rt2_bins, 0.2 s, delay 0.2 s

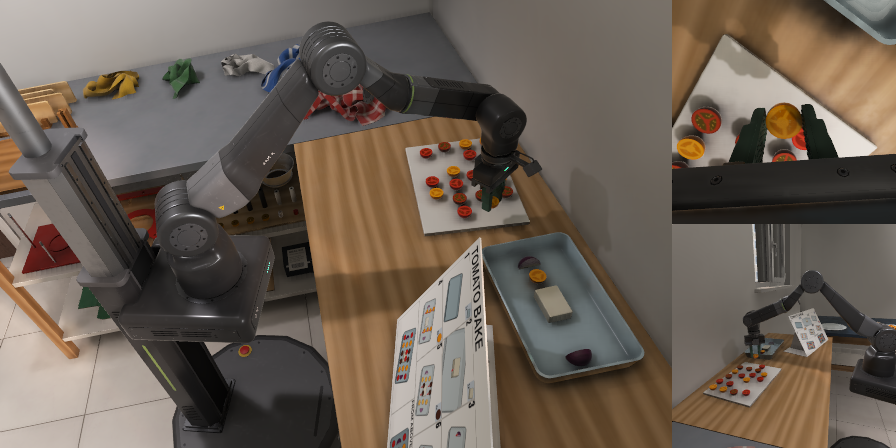R 694 200 79, 0 0 -100, -63 -77 0, 32. Base. Camera 540 -705 938, -17 69 -71, 99 11 -13

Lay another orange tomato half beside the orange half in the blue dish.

0 133 95 132 128 128 154 187 128 128 128
